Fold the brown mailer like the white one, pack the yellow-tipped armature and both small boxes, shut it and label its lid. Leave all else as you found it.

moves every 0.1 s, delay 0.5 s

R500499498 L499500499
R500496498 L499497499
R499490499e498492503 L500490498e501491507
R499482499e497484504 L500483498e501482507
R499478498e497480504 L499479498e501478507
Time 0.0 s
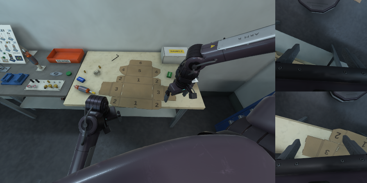C555 R553640334500600500405500468110e598520300 L461650300500600500405500468110e443626215 E481555

R499479497e498481503 L499480498e502479507
R499483498e497484505 L499484499e502480507
R500491499e497492505 L499492499e501488507
R500498499
hold
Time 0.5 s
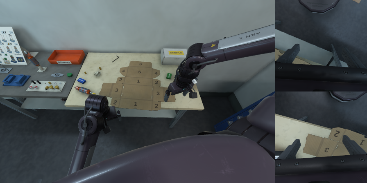C555 R553639334500600500405500468110e598521299 L461650300500600500405500468110e443627215 E481555

hold
hold
hold
L500500500501501500500
L501499505503503501500
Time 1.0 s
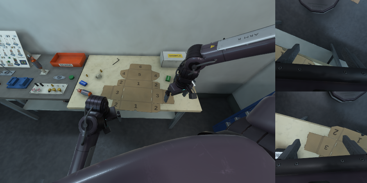C555 R553640334500600500405500468110e598520300 L460651300500600500405500468110e443626215 E481555

L501497512505507503500
L503495519508511504500
L505493526511516505500
L508491532514520507500
L512488537516524509500
L516486540517529511500
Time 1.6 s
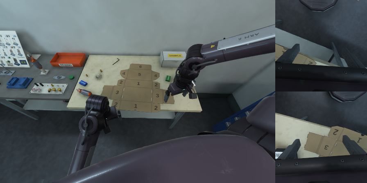C555 R553640334500600500405500468110e598520300 L461650302499600503404499471110e443626215 E481555

L520483542518533512500
L524482541518536514500
L528483538518539516500
L530485533518542518500
L530489526516545520500
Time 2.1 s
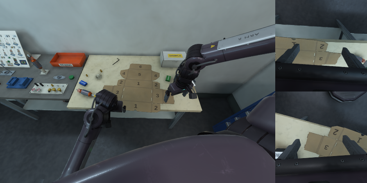C555 R553640334500600500405500468110e598520300 L466645320491595528401488507110e436625224 E481555

L528496519513546522500
L523504512510546523500e478471533
L513512506507545524500e477467531
L501519500504543525500e477464529
L488525495500541525500e479462526
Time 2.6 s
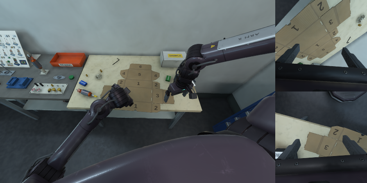C555 R553640334500600500405500468110e598520300 L481637341498578563437450560110e421618241 E481555

L473527491496538524500e480460523
L460526488493534523500e482459519
L448524485491530522500e484458516
L440519484488526520500e486459513
L434512483487522518500e489462510
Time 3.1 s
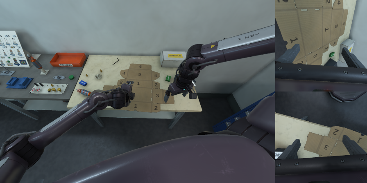C555 R553640334500600500405500468110e598520299 L488643346520574565526432569110e406601256 E481555

L433505481486518515500e491464507
L435500480486514513500e493467505
L439495480486510510500e496470505
L445491480487507508500e497474503
L452488481489505506500e498478502
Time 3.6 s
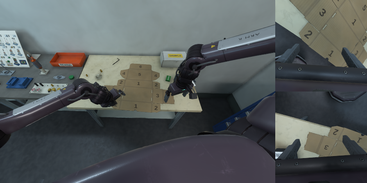C555 R553640334500600500405500468110e599520299 L462655339517591538583465544110e394578263 E481555

L460489483490503504500e501482504
L469490485492502503500e503487506
L477491488494501502500e504488506
L484494492496501501500
L492497495
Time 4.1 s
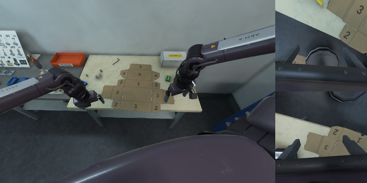C555 R553640334500600500405500468110e599520299 L430653329504599512595493529110e386560262 E481555

hold
hold
hold
hold
hold
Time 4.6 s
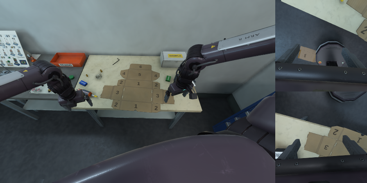C555 R553640334500600500405500468110e599520299 L416649323501600500596499527110e384552260 E481555

L499500497
hold
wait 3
R501499499
R504498501501499500500
R507497504502498500500
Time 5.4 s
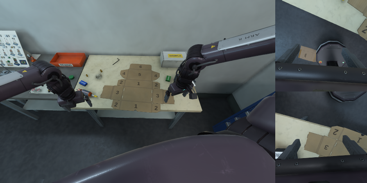C555 R553640334500600500405500468110e599520299 L416649322500600500596500527110e384552259 E481555

R510497506502498500500
R514496508503497500500
R516496509503496501500e511507492
R518496509503496501500e513510491
R520496509503495501500e513510490
R522497508504493501500e512510489
R522499506504492501500e513513488
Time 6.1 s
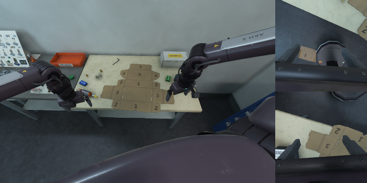C555 R556639336500600502406500466110e601520297 L416649322500600500596500527110e384552259 E481555

R521501505503491501500e513518490
R519503503503489502500e513520489
R516506501503488502500e512520489
R511510500503486503500e511525491
R505513498503483503500e511534492
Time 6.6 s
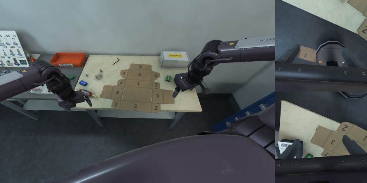C555 R567638342497600508410500456110e610525289 L416648322500600500596500527110e383552259 E481555

R497516497503481504500e508542496
R489519498502479504500e507550499
R480522499503476505500
R472522499504473505500e498558503
R464520499505471506500e492552509
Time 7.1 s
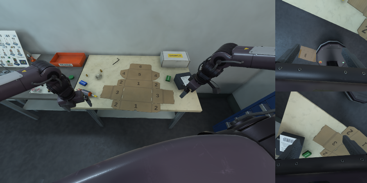C555 R575641345490599512422499438110e617534281 L416648323500600500596500527110e383552259 E481555

R452517502507466506500e485551517
R447515502508464505500e480547521
R445511503509463504500e475540526
R442508504510462504500e470534530
R440503503511461503500e467525533
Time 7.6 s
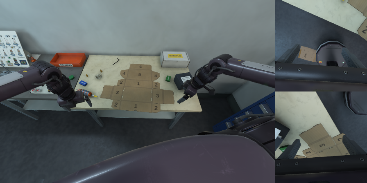C555 R568652346477597509453497412110e620555279 L416649323500600500596500527110e383552259 E481555

R442499501511461502500e465517534
R445495500512461501500e464511534
R451493499512462500500e464503533
R458492497511464499500e465496531
R466492495510467497500e467492528
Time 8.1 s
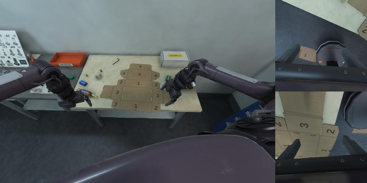C555 R539660348463593502520510403110e610575290 L416648322500600500596500527110e383552259 E481555

R474493495509470496500e470486526
R482493496507473495500e472483523
R489493498507476494500e474482520
R494494498506478494500e477481517
R498493500506480493500e480479514
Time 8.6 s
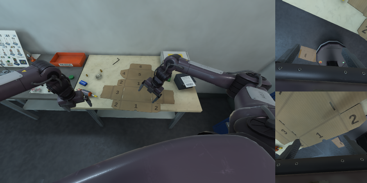C555 R511658348464593494579527445110e593578306 L416648322500600500596500527110e384552259 E481555

R502493503506482493500e481480512
R505494504505484493500e482482510
R506494504504486493500e484483508
R507493505504488493500e485484507
R507493506504490494500e486486506
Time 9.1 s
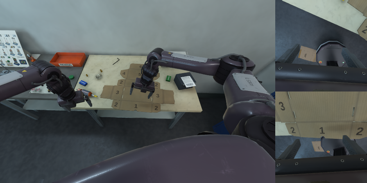C555 R502654347477597491597523495110e581569317 L416648322500600500596500527110e384552259 E481555

R507494505503492495500e489487504
R506495504502494496500e489491504
R505496503502495496500e490494503
R503497501
R501499499501498499500
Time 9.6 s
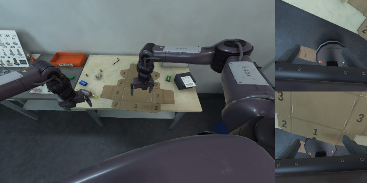C555 R505651351492600496596509525110e573558322 L416648322500600500596500527110e384552259 E481555

R500499499
hold
hold
hold
hold
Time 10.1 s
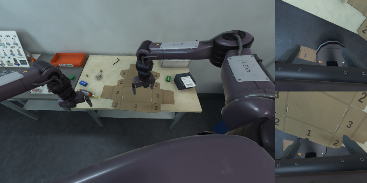C555 R508649354500600500593501536110e571553323 L416649322500600500596500527110e384552259 E481555

R499500497
R499500496
hold
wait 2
B502500497
B508501491
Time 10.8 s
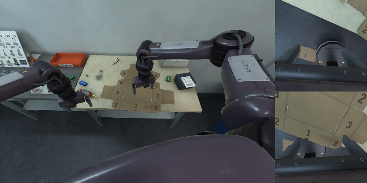C555 R508649354500600500593500537110e571553323 L416649322500600500596500527110e384552259 E481555

B516503482
B524504472
B530504464
B536504459
B539505454
B542505451
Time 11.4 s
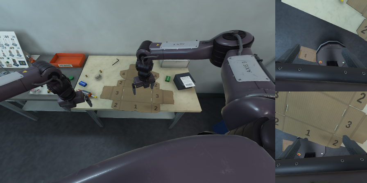C555 R508649354500600500593500537110e570553324 L416649323500600500596500527110e384553260 E481555

B543505449
B542505450
L502501502 B540505452
B537505457
R501499499 B533504462
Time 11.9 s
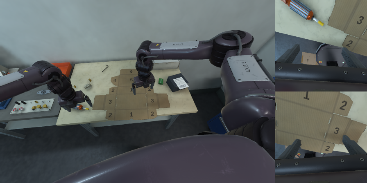C555 R509649354500600500593500537110e571553323 L416649323500600500596500527110e384553259 E481555

B526503469
B519503477
B511502486
hold
hold
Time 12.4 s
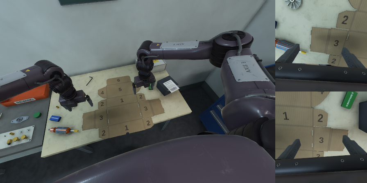C555 R509650355500600500593500537110e572553325 L417650324501600500596500527110e386553262 E481555

hold
hold
hold
hold
hold
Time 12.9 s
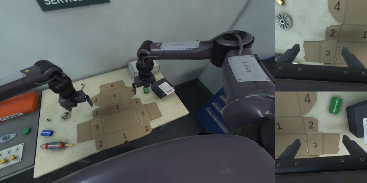C555 R510649355500600500593500537110e572553324 L417649324500600500596500527110e386553261 E481555

hold
hold
E510502
E533506
E558510
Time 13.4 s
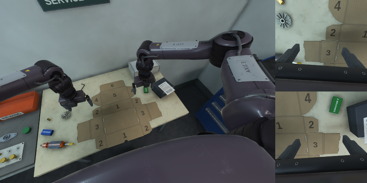C555 R509649355500600500593500537110e571553325 L417649324501600500596500527110e386553262 E481555

E571512
E561511
hold
hold
hold
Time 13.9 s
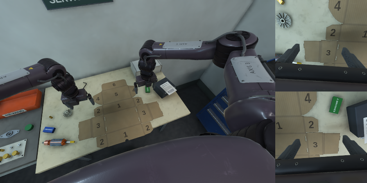C556 R515649355500600500594500533110e576553322 L421649328500600500597500523110e388553268 E484555

hold
hold
hold
hold
R501518499500500500460 L501518499500500500460
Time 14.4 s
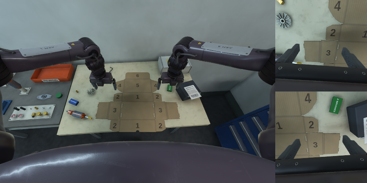C558 R548648347500600500600500506110e597552299 L450648346500600500600500495110e402552298 E500558

R501536499500500500460 L501536500500500500460
R502543499500501500460 L502543501500500500460
R502542500 L502541502
R502542499 L501541500501501501460
R502538498500500500460 L501538499501501500460
R502523498500500500460 L502523499501500500460
R500507499501500500460 L500507499500500500460
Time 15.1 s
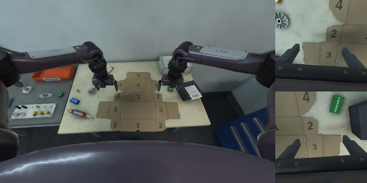C558 R549656347500600500600500505110e596556299 L451656347500600500600500495110e404556300 E500558

R500499499501500500460 L499499499500500500460
R500498498500500500460 L499499499500500500467
R500499499500500500460 L500499499
R500499500500500500460
R500499499500500500467
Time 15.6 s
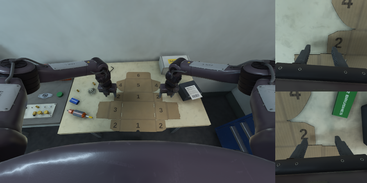C559 R549676347500600499600500504070e591566300 L452676347500600500600500494047e410566301 E500558

hold
hold
hold
hold
R501499499 L500498499
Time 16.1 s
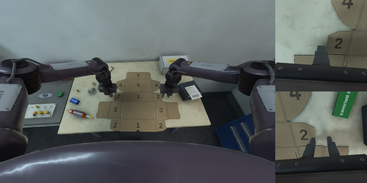C558 R550677347500600500600500504030e591567300 L452677348500600500600500494000e411566301 E500558

hold
R501499499
L500499499
hold
hold
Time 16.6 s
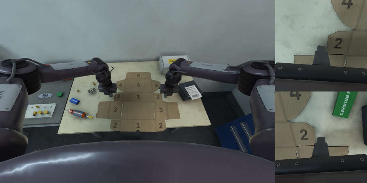C558 R549676347500600500600500504000e591566300 L452676348500600500600500494000e411566301 E500558

R500506499 L500507499
R499513499 L500514499
R497514499 L502514498
R495510499 L504510499501500500500
R494504499 L506505499
R493500499502500500500 L507500499502500500500
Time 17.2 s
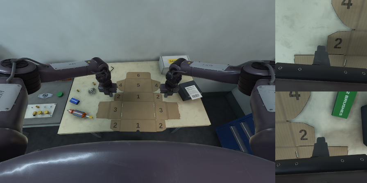C558 R550677347500600500600500504000e591566300 L452676348500600500600500494000e411566301 E500558

R494498499506500500500 L507499499506500499500
R496496499511500500500 L505496499511500499500
R496492499514503502500 L505492499513497498500
R495488499513505504500 L505488499513495496500
R493484499508503505500e514492493 L508484499509497495500e485492493
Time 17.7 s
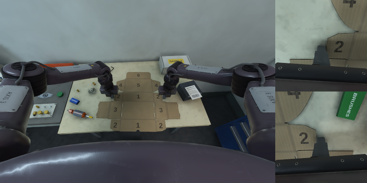C558 R548682347500600500600500504000e588570301 L454682348499600500600501494000e413570302 E500558

R490483499503500506500 L510483499503500494500
R487482500499498507500 L513482500499502493500
R483483500496498507500 L517483500496502492500
R477484500495499507500 L523484500494501493500
R472488500494499506500 L527488499493501494500
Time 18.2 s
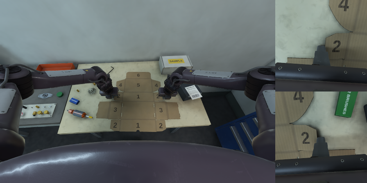C558 R547679347499598519600501499000e597568296 L454679348501598519600499499000e405568297 E500558

R472494500493499505500 L529494499493501495500
R472498500493499505500 L529498499493501495500
R472503498494499504500 L528503498494501496500
R473507498495500503500 L526507498495500497500
R477512498496500503500 L523512498496500497500
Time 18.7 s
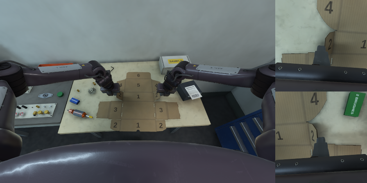C558 R539670348488598515599512500000e599565296 L463670348512598514599488498000e403565298 E500558

R480515499496500503500 L520515499496500498500
R485518499 L515517499498500499500
R489517500 L511516499
R494511499 L506512498
R498502499 L502502499
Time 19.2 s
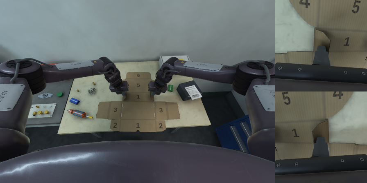C558 R524672347481598503598519499000e588568301 L477672348519598503598481499000e413567302 E500558

R504484498500500498500 L496484499500500501500
R510467496500500497500 L490467496500500503500
R519464483500500495500e524477496 L481465483500500505500
R526472467500500494500e529480492 L474473467500500506500e471480493
R529482456500500494500 L470481457500500506500
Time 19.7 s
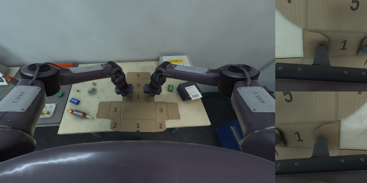C559 R518679347479598500598521499000e580573303 L484679348520598500598480499000e422573304 E500558

R530489453500499494500 L469488453500501506500
R529497451499499495500 L470497452500501505500
R527503451499498495500 L471504452500502505500
R525508451500498495500 L473508451499502505500
R524511451500498496500 L475510452499502504500
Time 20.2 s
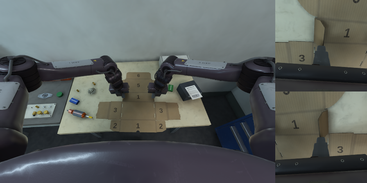C559 R527665338487599501599513499000e590564301 L475665338513599501599487499000e412564302 E500558

R522515455500498497500e516503483 L477515456500502503500
R519520462500498497500 L480520463500502503500
R512528477 L487528476e498509495
R505532491499499499500 L495532490
R502521498 L499521499
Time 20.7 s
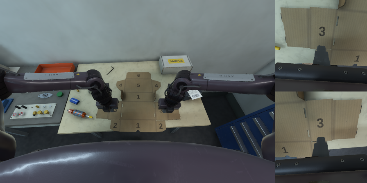C558 R542666312496600501600504502000e606563291 L459666312504600500600496496000e395562292 E500558

L500507500
hold
R500499498
hold
hold
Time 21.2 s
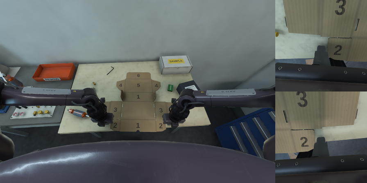C558 R549679299500600500600500504000e610568285 L452679299500600500600500494000e390567287 E500558

L501500500
R499500500 L501500500
hold
hold
hold
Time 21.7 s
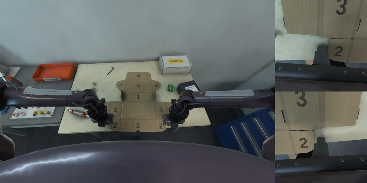C558 R549680299500600500600500504000e610569285 L452680299500600500600500494000e391568287 E500558

R499504497 L502503498
R497508496 L503507496
R494505497 L506505497500501501500
R492500499502500500500 L507501499501501501500
R494499499506500500500 L506499500506500500500
R496496499511501501500 L504496500511499499500
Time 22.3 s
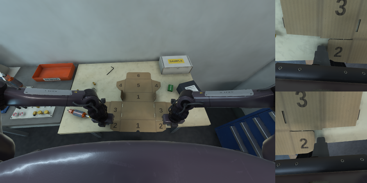C558 R549680299500600500600500504000e610569285 L452680299500600500600500494000e391568287 E500558

R496493499514503502500 L504492500514497497500
R495488499513504504500 L505489498514496496500
R493485499508503505500 L507485498509498495500
R491483499503500505500 L509483499503500494500
R487482501499499507500 L513483500498501493500
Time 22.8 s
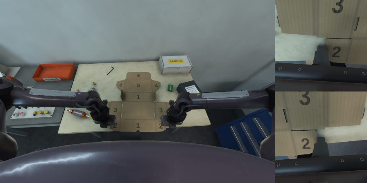C558 R547682298501600504600499504000e609571286 L454682299499600503600502494000e393570288 E500558

R483483501497498508500 L517483500496501493500
R478485500495498507500 L522484500495501493500
R473488500493499506500 L527488499493502494500
R471494500493499505500e484501520 L528494499493502495500
R471498501493499505500 L528498500493501495500
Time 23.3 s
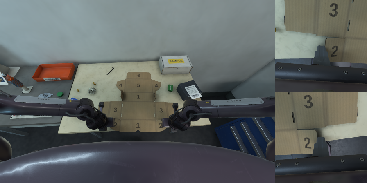C558 R546676298497598521600503499000e614569280 L455676299504598521600497498000e386568282 E500558

R472503499494500504500 L528504498494500496500
R474508499495500503500 L526508498495500497500e521508517
R477512498496500503500 L523512498495500497500
R481515499496500503500 L520515499496500498500
R485517499 L515518499
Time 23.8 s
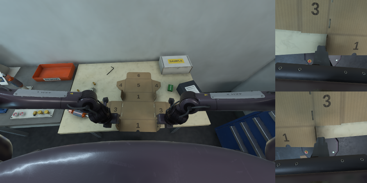C558 R534669298486598511599515500000e612567284 L467669299514598511599486497000e389567285 E500558

R488517500 L511517499500500499500
R493512499 L506512499
R498502499500500500510 L502503499501500500510
R504481499500500498509 L498487499503500501506
R508462502500500496520e504478506 L495473499506500503512
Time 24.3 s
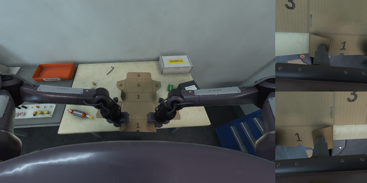C558 R521674298480598501598520499000e602573291 L480674298520598500598480499000e400572293 E500558

R513461516501500494500 L492466499509499504500
R516471532500500492517 L490469499512499505519
R518481545500500491500 L487479500515499506500
R518489553500500492520 L485488500518498506524
R516496553499500493500 L485493499520498506500e506503503
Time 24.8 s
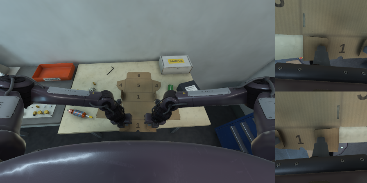C558 R518676298480598500598520499003e599575293 L483677298520598502598480498000e402575294 E500558

R513500551499500494500 L486496498519498506500
R508507547499500496500 L488501499518498506500
R504512544499500498500e474501512 L490508499515498505500
R502516542499500499500e471504511 L494515499509499503500
R502515539499500500500e469507510 L498517499
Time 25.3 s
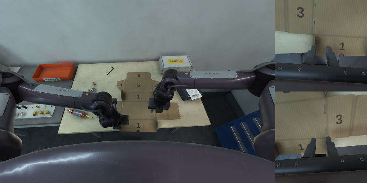C558 R527663317494600500600506499028e596564298 L477664298510596527599490497028e400570294 E500558

R501510523 L499510500
hold
hold
L501499498
hold
